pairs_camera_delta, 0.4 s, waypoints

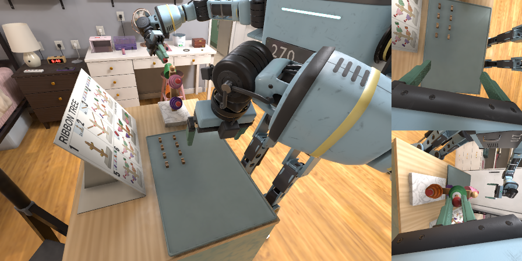R -147 -341 887, 51 83 -22, 43 -47 -77, 20. L 44 16 458, -13 49 86, 97 -11 21, 110. Base. Camera 530, 4 -78 -62

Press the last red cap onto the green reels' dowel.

R: position x=+9 y=+10 z=+0 rotation rx=+0.6 ry=-0.4 rz=+0.2 grip=-20 | L: position x=+0 y=+0 z=+0 rotation rx=+0.6 ry=+0.0 rz=+0.0 | base forward=-1 left=+0 turn_left=+0.0
